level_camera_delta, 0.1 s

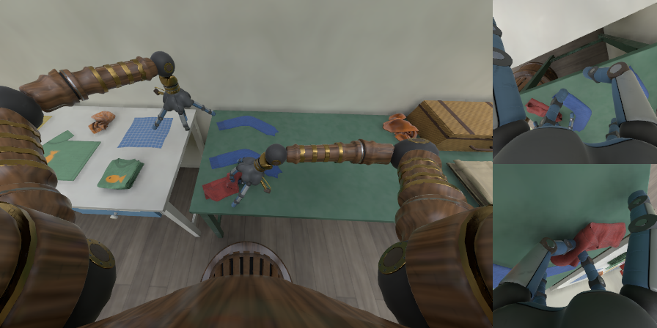R -47 725 382, -56 83 4, -82 -56 6, 8, tips 0 -11 178, 122 0 174, 0 17 180, -117 0 176. L -308 582 641, 0 100 0, -34 0 94, 51, tips 0 35 179, 146 0 157, 0 -35 179, -146 0 158. Base. Head 0 56. Camera 1547, 0 83 55, 100 0 0

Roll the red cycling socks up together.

R499496500499499491492t500508496i497500501m500484491r501500500 L500500500500500500501t500501500i500500500m500500499r500500500 B500500500
